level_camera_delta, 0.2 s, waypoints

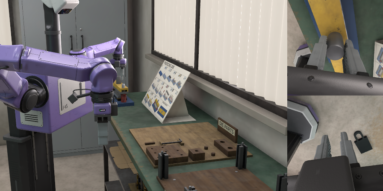R -127 416 1079, 0 100 0, 13 0 -99, 22. L -159 475 2294, 0 100 0, 99 0 -13, 32. Base. Camera 1404, 0 25 97, 100 0 0

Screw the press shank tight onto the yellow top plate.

R500500500 L500500500500494500468 B500500500
